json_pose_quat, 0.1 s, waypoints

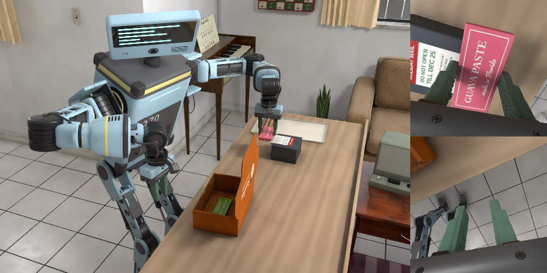R 426 -343 172, 0 0 -100, 6 -100 0, 29. L 444 311 125, 0 0 -100, -95 -32 -1, 52. Base. Camera 1191 -1085 935, -54 70 -47, 79 61 -2
{"right": {"position": [0.426, -0.343, 0.172], "rotation": [0.001, -0.999, -0.032, -0.001], "gripper": 0.029}, "left": {"position": [0.444, 0.311, 0.125], "rotation": [0.003, -0.813, 0.583, -0.001], "gripper": 0.052}, "base": [0.000, 0.000, 0.000]}

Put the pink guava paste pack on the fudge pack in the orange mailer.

{"right": {"position": [0.426, -0.343, 0.171], "rotation": [0.002, -1.000, -0.031, -0.003]}, "left": {"position": [0.422, 0.193, 0.124], "rotation": [0.001, -0.810, 0.586, 0.000], "gripper": 0.050}, "base": [0.000, 0.001, -0.001]}
